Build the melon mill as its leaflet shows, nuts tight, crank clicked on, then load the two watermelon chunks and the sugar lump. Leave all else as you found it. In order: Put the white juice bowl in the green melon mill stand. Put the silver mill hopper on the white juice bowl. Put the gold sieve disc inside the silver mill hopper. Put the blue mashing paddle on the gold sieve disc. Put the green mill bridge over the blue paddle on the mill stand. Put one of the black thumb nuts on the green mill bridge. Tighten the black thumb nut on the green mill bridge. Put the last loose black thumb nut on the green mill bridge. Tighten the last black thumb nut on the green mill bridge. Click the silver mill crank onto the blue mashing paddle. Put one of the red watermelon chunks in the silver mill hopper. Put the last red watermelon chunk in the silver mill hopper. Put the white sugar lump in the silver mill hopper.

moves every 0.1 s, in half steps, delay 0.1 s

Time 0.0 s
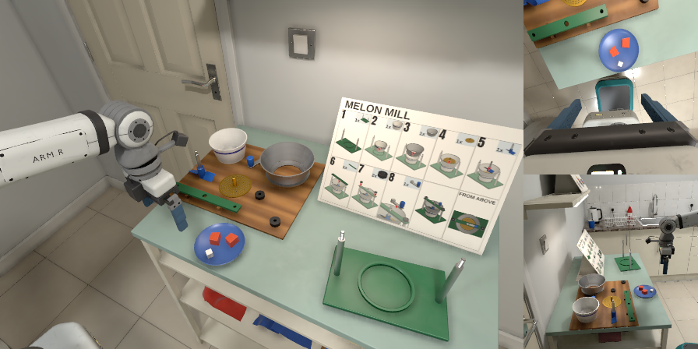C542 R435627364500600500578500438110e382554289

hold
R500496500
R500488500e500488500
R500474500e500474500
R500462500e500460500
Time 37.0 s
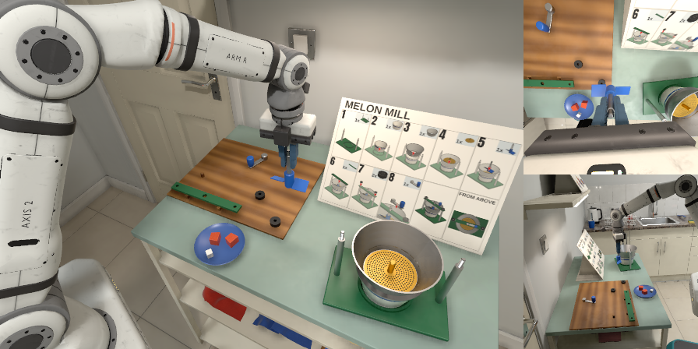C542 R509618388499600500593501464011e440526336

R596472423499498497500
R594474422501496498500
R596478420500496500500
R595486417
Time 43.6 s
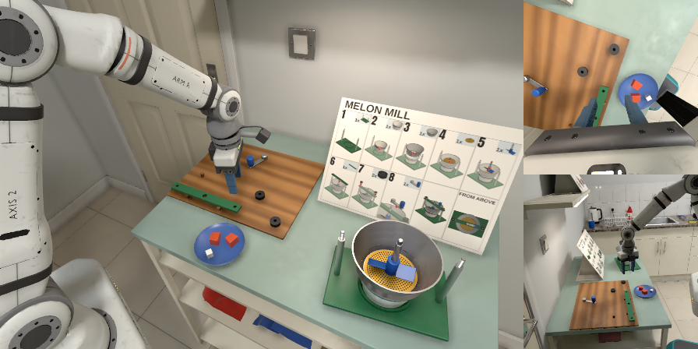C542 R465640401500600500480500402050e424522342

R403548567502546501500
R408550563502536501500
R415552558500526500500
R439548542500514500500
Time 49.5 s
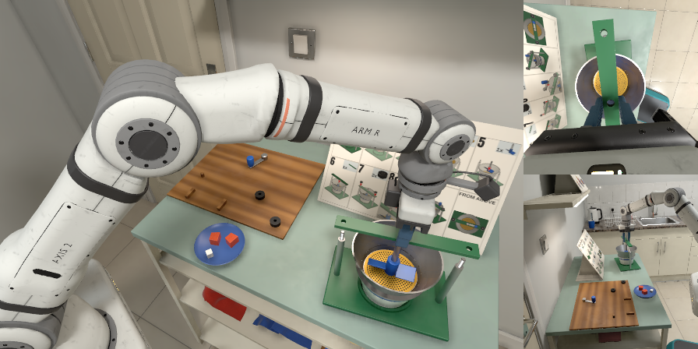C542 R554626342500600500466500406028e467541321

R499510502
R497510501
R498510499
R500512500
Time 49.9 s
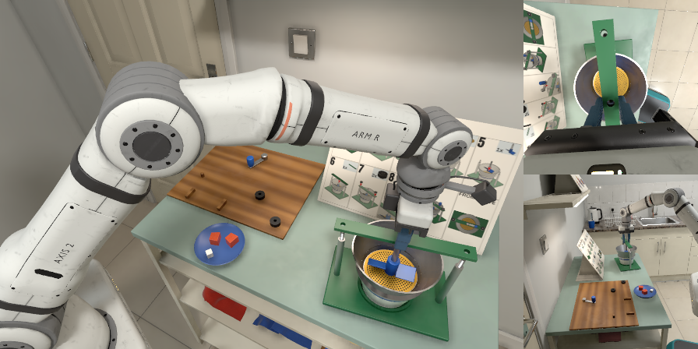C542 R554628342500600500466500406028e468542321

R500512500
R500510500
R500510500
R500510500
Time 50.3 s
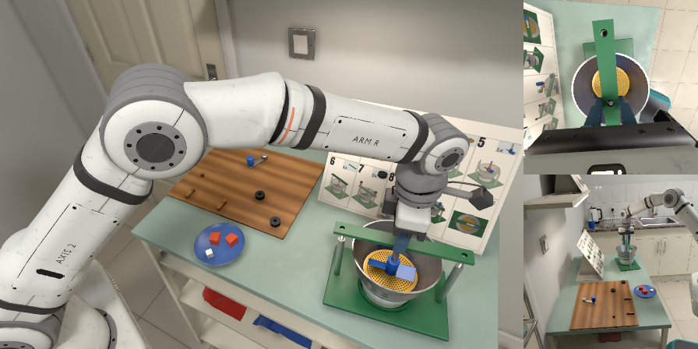C542 R554631342500600500466500406028e468542321

R500512500
R499516502
R499512502
R498510499
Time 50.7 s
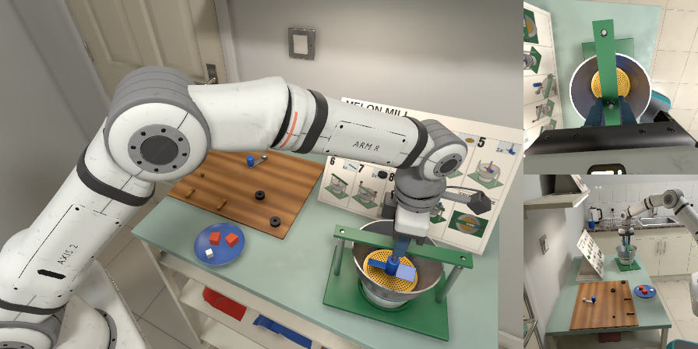C542 R554633342500600500466500406028e469543321

R498510499
R499510502
R499510502
R499510502
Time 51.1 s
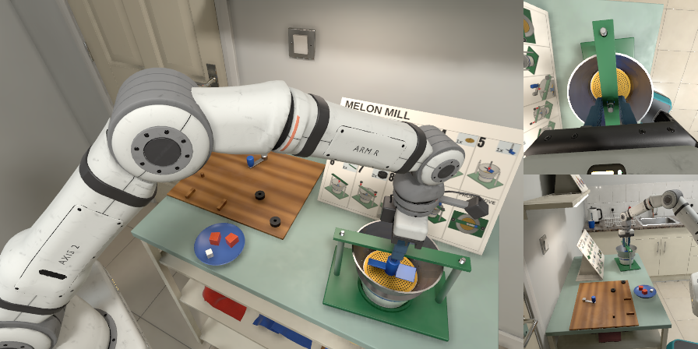C542 R554636342500600500466500406028e470544321

R500510500
hold
hold
R500502500500500500516
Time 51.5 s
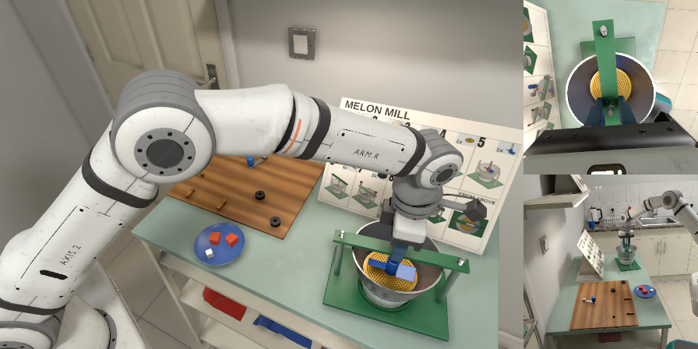C542 R554637342500600500466500406028e470544321

R499498502
R499478502
R495456501
R471446508500496500500
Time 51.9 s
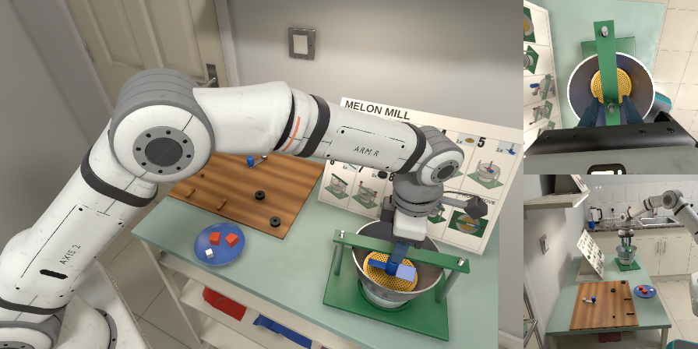C542 R554633342500600500466500406044e469543321

R442452518500492500508
R411460530500478500500
R391470537500462500500
R385482547500452500500
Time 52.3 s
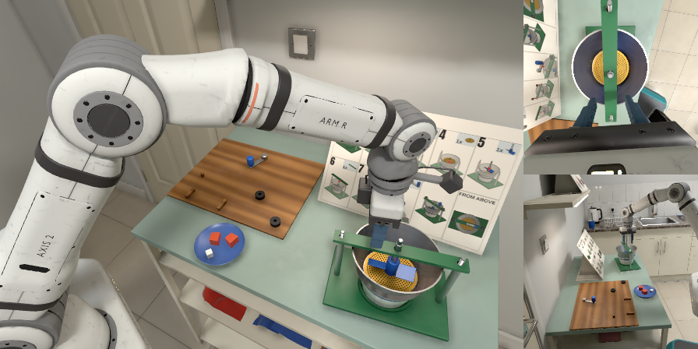C542 R538625348500600500481500402052e455531322

R387494558499446502500
R397506573499442502500
R407516584499438502500
R421526595500434500500
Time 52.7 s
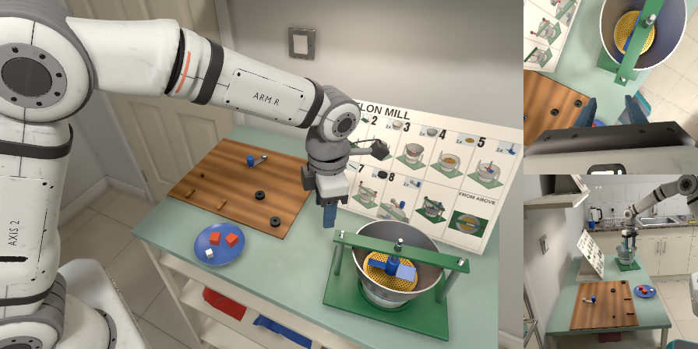C542 R516625362501600500522500402052e441524325

R429534602502434501500
R437540604501434503500
R441544605499434502500
R442548603500436500500
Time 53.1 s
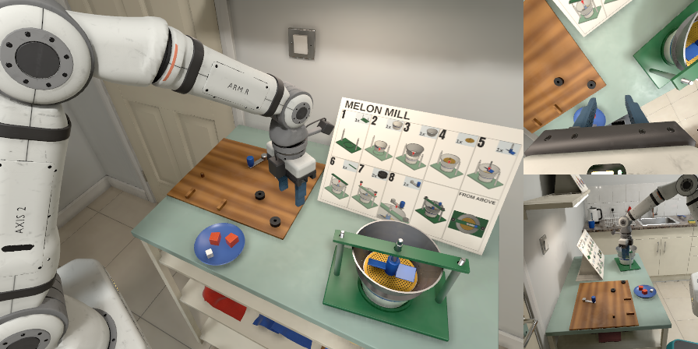C542 R502633383500600499564499423052e439525335

R442552603502438501500
R443556601502442501500
R446560600502446501500
R448564593500452500500
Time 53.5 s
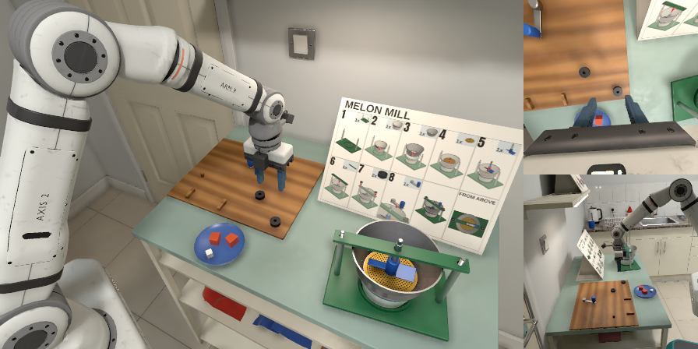C542 R490645404500600500590500457052e439531348

R453566581500460500500
R467560557503476499500
R482546533503490499500
R494524513
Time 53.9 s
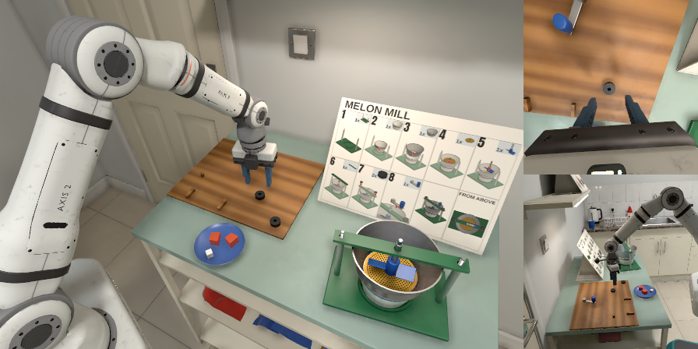C542 R482657416500600500597500475052e439538359

R498508503
hold
hold
hold
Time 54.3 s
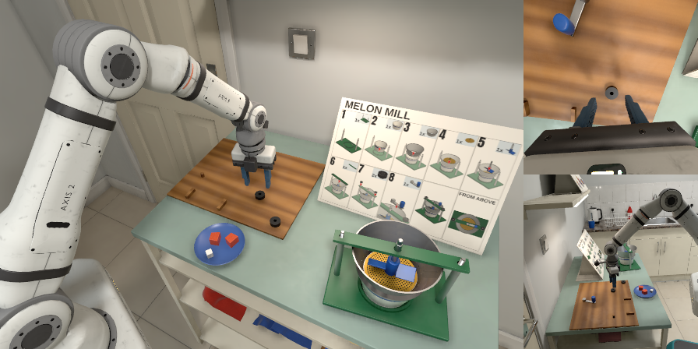C542 R482658417500600500597500475052e440539360

hold
R503516499
R503532499
R502544501
R500544500
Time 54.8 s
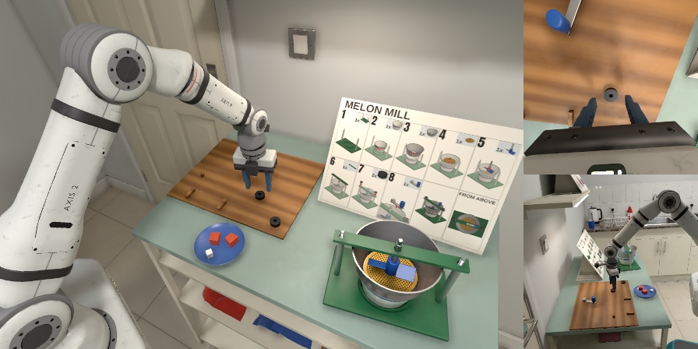C542 R483664417500600500597500475052e441542362

R500542500
R500534500500500500460
R500520500500500500460
R498506499500500500460
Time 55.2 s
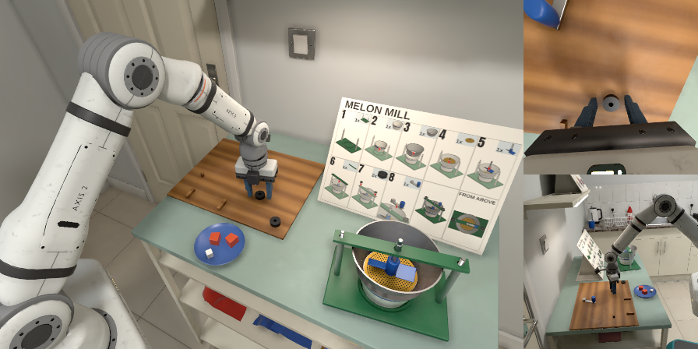C542 R483671417500600500597500475040e444545364

R500500500500500500460
hold
hold
R498496499
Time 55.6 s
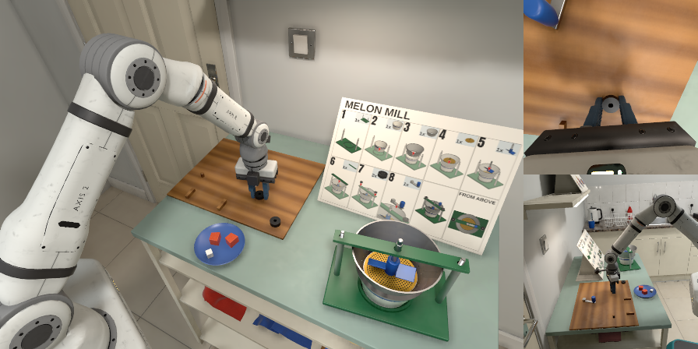C542 R483671417500600500597500475029e444546365

R499478497500496500500
R504456493500492500500
R517430475500480500500
R528414458500466500500
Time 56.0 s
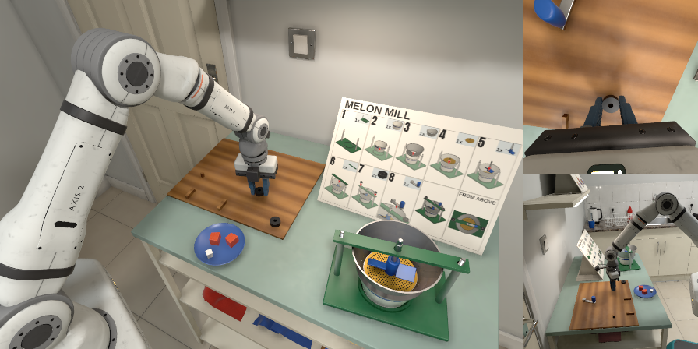C542 R484663415500600500598500482029e442541360

R539406444500452500500
R544408435500446500500
R546414432497442501500
R544418431497438501500
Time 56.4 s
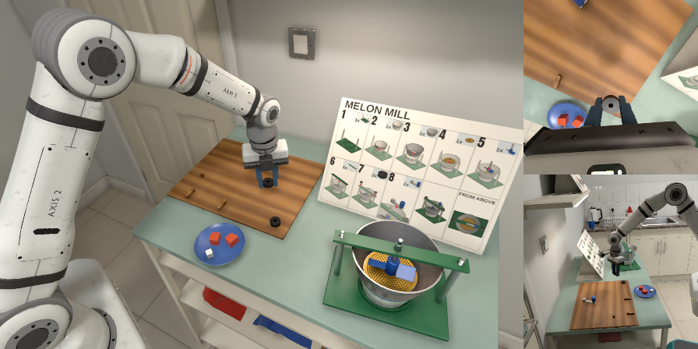C542 R493644402500600501598500519029e440531347

R545422429498436499500
R546426428500438500500
R547432426498438499500
R549438424498436499500
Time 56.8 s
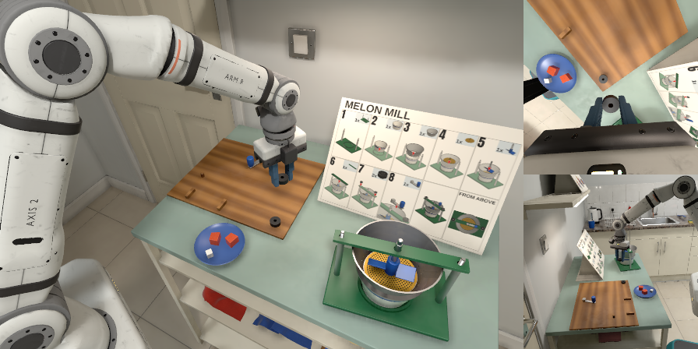C542 R502629388500600501580500560029e438526336

R550446418498436499500
R552452410500438500500
R556468405500438500500
R558486402498440499500
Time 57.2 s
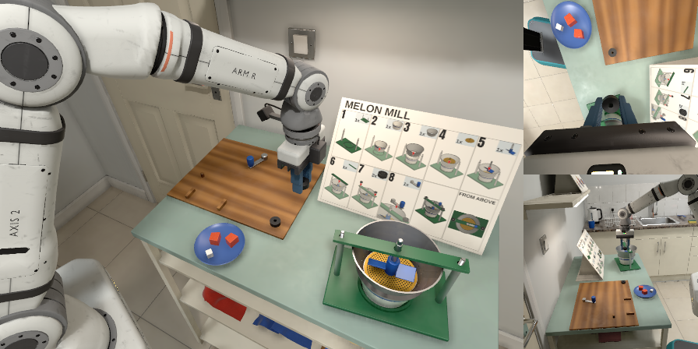C542 R513619370500600501546499589029e439523327

R556514405498448499500
R548536417498456499500
R532544444498468499500
R516540470498480499500
